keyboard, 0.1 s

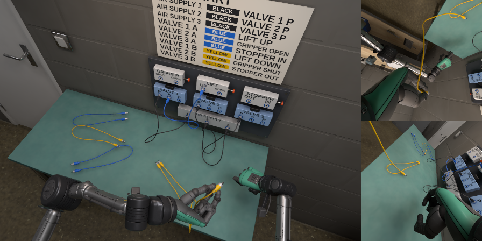R 254 975 389, 12 98 15, -80 1 60, 12, tips 18 27 106, 18 66 108, 6 44 74, -10 40 66, -22 39 60. L 83 664 254, 78 0 63, -37 -81 46, 2, tips 15 -36 124, 24 -50 125, 6 -57 126, -11 -43 56, -22 -42 51. Base. Camera 1104, -1 80 59, 100 1 0

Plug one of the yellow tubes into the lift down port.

R> x1 L> x2
